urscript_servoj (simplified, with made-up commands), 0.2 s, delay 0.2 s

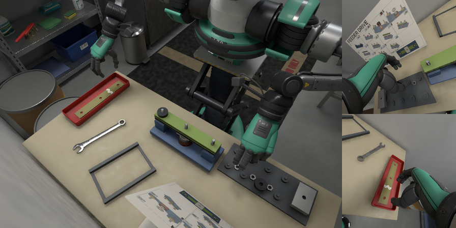R joints 115 102 -105 140 -119 70 -127, 402 -338 953, -1 1 -100, 98 -20 -1, 54, tips 15 12 125, 24 81 125, 7 81 125, -10 40 66, -22 39 60. L joints 103 85 -88 136 63 -75 62, 437 267 979, -1 0 -100, -99 -12 1, 52, tips 15 -13 125, 23 -81 126, 6 -80 125, -10 -40 66, -22 -39 59. Torso joints 227. Base. Camera 772 282 1542, -46 -38 -80, -60 80 -3
right: servoj([2.0130, 1.7877, -1.8249, 2.4385, -2.0739, 1.2236, -2.2117])
right: rq_move(111)
right: set_thumb([0.015, 0.012, 0.125])
right: set_index([0.024, 0.081, 0.125])
right: set_middle([0.007, 0.081, 0.125])
right: set_ring([-0.010, 0.040, 0.066])
right: set_little([-0.022, 0.039, 0.060])
left: servoj([1.7929, 1.4779, -1.5353, 2.3799, 1.1020, -1.3165, 1.0811])
left: rq_move(116)
left: set_thumb([0.015, -0.013, 0.125])
left: set_index([0.023, -0.081, 0.126])
left: set_middle([0.006, -0.080, 0.125])
left: set_ring([-0.010, -0.040, 0.066])
left: set_little([-0.022, -0.039, 0.059])
set_torso([0.227])
set_base([0.000, 0.000, 0.0000])

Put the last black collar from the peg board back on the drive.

right: servoj([2.0131, 1.7870, -1.8248, 2.4387, -2.0746, 1.2246, -2.2111])
right: rq_move(112)
right: set_thumb([0.015, 0.013, 0.125])
right: set_index([0.023, 0.081, 0.125])
right: set_ring([-0.010, 0.040, 0.065])
right: set_little([-0.021, 0.039, 0.059])
left: servoj([1.6683, 1.6703, -1.6004, 2.3113, 1.0154, -1.0942, 0.9464])
left: rq_move(117)
left: set_thumb([0.015, -0.014, 0.125])
left: set_little([-0.021, -0.040, 0.059])
